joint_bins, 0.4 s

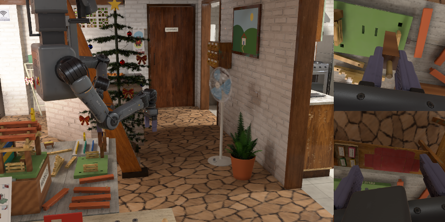R joints 27 -12 -24 77 2 -107 25, 534 -5 1080, 0 0 -100, 0 -100 0, 94. L joints 86 26 -117 135 -72 -22 -2, 247 122 1079, 0 1 -100, -31 -95 -1, 23. Torso joints 648. Base. Camera -289 -1816 1692, 44 86 -25, 89 -46 -1

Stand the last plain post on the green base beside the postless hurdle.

128 128 128 128 128 128 128 255 84 106 115 79 148 96 102 0 127 128 128 128
